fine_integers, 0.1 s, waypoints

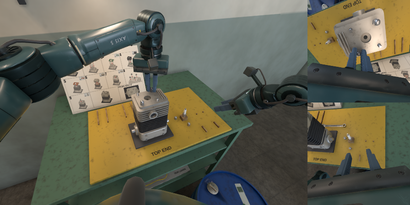R 450 -315 169, 58 33 -74, 50 -87 0, 40. L 517 -52 229, 0 0 -100, 28 96 0, 12. Base. Head -7 41. Camera 112 -10 513, 75 -9 -66, -12 -99 0
44990,-31541,16909,-26815,-7181,-10298,3982,51652,-5233,22945,-4401,-31088,-13,1205,0,0,0,-1235,7198

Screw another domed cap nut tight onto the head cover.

45047,-31506,16911,-26788,-7275,-10252,3982,51848,-5241,22985,-4281,-31180,-3,706,2,0,0,-1355,7198
